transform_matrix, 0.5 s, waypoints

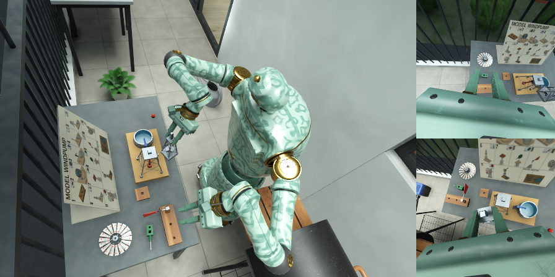R 498 -11 320, 49 23 -84, 41 -91 -1, 29. L 545 300 373, 70 -14 -70, -20 -98 -1, 27. Base. Camera 682 461 1144, -33 -45 -83, -93 32 20
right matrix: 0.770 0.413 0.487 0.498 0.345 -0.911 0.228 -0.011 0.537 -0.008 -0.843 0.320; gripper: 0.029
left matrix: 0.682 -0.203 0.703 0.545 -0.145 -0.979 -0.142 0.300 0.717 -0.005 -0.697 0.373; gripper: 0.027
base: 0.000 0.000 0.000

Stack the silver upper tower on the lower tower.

right matrix: 0.845 0.008 0.535 0.515 0.001 -1.000 0.015 -0.048 0.535 -0.012 -0.845 0.314; gripper: 0.019
left matrix: 0.682 -0.203 0.703 0.545 -0.145 -0.979 -0.142 0.300 0.717 -0.006 -0.697 0.373
